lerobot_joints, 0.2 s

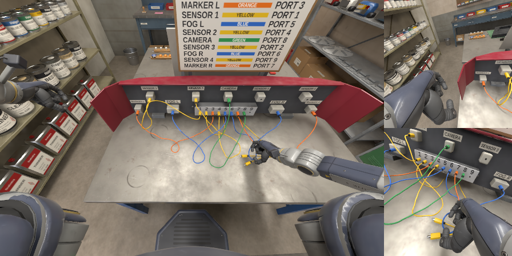R joints 85 91 -134 108 -130 7 -119, 402 -293 841, 1 38 -93, 100 -3 0, 16, tips 17 25 106, 17 68 108, 6 43 74, -10 40 66, -22 39 59. L joints 84 73 -53 97 -109 85 -142, 473 446 1104, 19 -32 -93, -87 -50 0, 15, tips 18 -26 106, 17 -69 107, 6 -44 74, -10 -41 66, -22 -40 59. Torso joints 582. Base. Head 0 52. Camera 108 0 1436, 61 0 -79, 0 -100 0
{"right_j1.pos": 84.6, "right_j2.pos": 91.3, "right_j3.pos": -133.7, "right_j4.pos": 108.5, "right_j5.pos": -129.6, "right_j6.pos": 6.8, "right_j7.pos": -118.8, "right_grip.pos": 16, "right_thumb_x.pos": 17.1, "right_thumb_y.pos": 25.3, "right_thumb_z.pos": 106.3, "right_index_x.pos": 17.2, "right_index_y.pos": 68.5, "right_index_z.pos": 107.7, "right_middle_x.pos": 6.0, "right_middle_y.pos": 43.5, "right_middle_z.pos": 74.1, "right_ring_x.pos": -10.1, "right_ring_y.pos": 40.1, "right_ring_z.pos": 65.8, "right_little_x.pos": -21.6, "right_little_y.pos": 38.9, "right_little_z.pos": 59.5, "left_j1.pos": 84.3, "left_j2.pos": 73.2, "left_j3.pos": -52.8, "left_j4.pos": 97.0, "left_j5.pos": -109.3, "left_j6.pos": 85.2, "left_j7.pos": -142.0, "left_grip.pos": 16, "left_thumb_x.pos": 17.6, "left_thumb_y.pos": -25.8, "left_thumb_z.pos": 106.0, "left_index_x.pos": 17.3, "left_index_y.pos": -68.6, "left_index_z.pos": 107.5, "left_middle_x.pos": 6.3, "left_middle_y.pos": -43.5, "left_middle_z.pos": 74.3, "left_ring_x.pos": -9.9, "left_ring_y.pos": -40.6, "left_ring_z.pos": 66.1, "left_little_x.pos": -21.6, "left_little_y.pos": -39.5, "left_little_z.pos": 59.3, "t1.pos": 581.7, "forward.pos": 0.0, "left.pos": 0.0, "turn_left.pos": 0.0, "pan.pos": -0.1, "tilt.pos": 52.0}

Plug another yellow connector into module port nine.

{"right_j1.pos": 86.1, "right_j2.pos": 88.5, "right_j3.pos": -134.4, "right_j4.pos": 110.4, "right_j5.pos": -132.6, "right_j6.pos": 8.1, "right_j7.pos": -120.9, "right_grip.pos": 16, "right_thumb_x.pos": 17.2, "right_thumb_y.pos": 24.5, "right_thumb_z.pos": 106.7, "right_index_x.pos": 17.2, "right_index_y.pos": 68.4, "right_index_z.pos": 107.6, "right_middle_x.pos": 6.2, "right_middle_y.pos": 43.3, "right_middle_z.pos": 73.8, "right_ring_x.pos": -10.1, "right_ring_y.pos": 40.0, "right_ring_z.pos": 65.8, "right_little_x.pos": -21.3, "right_little_y.pos": 38.9, "right_little_z.pos": 59.6, "left_j1.pos": 84.2, "left_j2.pos": 73.2, "left_j3.pos": -52.9, "left_j4.pos": 96.9, "left_j5.pos": -109.4, "left_j6.pos": 85.2, "left_j7.pos": -142.0, "left_grip.pos": 16, "left_thumb_x.pos": 17.6, "left_thumb_y.pos": -25.8, "left_thumb_z.pos": 106.0, "left_index_x.pos": 17.2, "left_index_y.pos": -69.3, "left_index_z.pos": 107.6, "left_middle_x.pos": 6.3, "left_middle_y.pos": -43.5, "left_middle_z.pos": 74.4, "left_ring_x.pos": -10.0, "left_ring_y.pos": -40.7, "left_ring_z.pos": 65.5, "left_little_x.pos": -21.2, "left_little_y.pos": -39.6, "left_little_z.pos": 59.1, "t1.pos": 581.7, "forward.pos": 0.0, "left.pos": 0.0, "turn_left.pos": 0.0, "pan.pos": -0.3, "tilt.pos": 52.0}
